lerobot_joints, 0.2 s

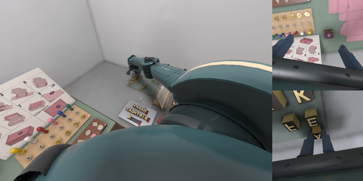R joints 68 26 -97 12 -101 55 -113, 607 -522 34, 14 -38 -91, 95 33 1, 19. L joints -28 123 35 93 119 -91 21, 433 392 400, 0 0 -100, 0 100 0, 110. Torso joints 469. Base. Head -41 49. Camera 88 -51 593, 49 -43 -75, -66 -75 0
{"right_j1.pos": 68.2, "right_j2.pos": 26.1, "right_j3.pos": -97.2, "right_j4.pos": 11.6, "right_j5.pos": -100.7, "right_j6.pos": 55.5, "right_j7.pos": -113.3, "right_grip.pos": 17, "left_j1.pos": -27.6, "left_j2.pos": 122.8, "left_j3.pos": 34.9, "left_j4.pos": 93.4, "left_j5.pos": 118.8, "left_j6.pos": -91.0, "left_j7.pos": 21.1, "left_grip.pos": 100, "t1.pos": 468.5, "forward.pos": 0.0, "left.pos": 0.0, "turn_left.pos": 0.0, "pan.pos": -41.0, "tilt.pos": 49.0}

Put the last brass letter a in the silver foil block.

{"right_j1.pos": 70.4, "right_j2.pos": 30.9, "right_j3.pos": -98.8, "right_j4.pos": 21.0, "right_j5.pos": -102.5, "right_j6.pos": 57.4, "right_j7.pos": -108.4, "right_grip.pos": 0, "left_j1.pos": -27.5, "left_j2.pos": 122.7, "left_j3.pos": 34.9, "left_j4.pos": 93.5, "left_j5.pos": 118.8, "left_j6.pos": -91.0, "left_j7.pos": 21.2, "left_grip.pos": 100, "t1.pos": 468.6, "forward.pos": 0.0, "left.pos": 0.1, "turn_left.pos": 0.0, "pan.pos": -41.0, "tilt.pos": 49.0}
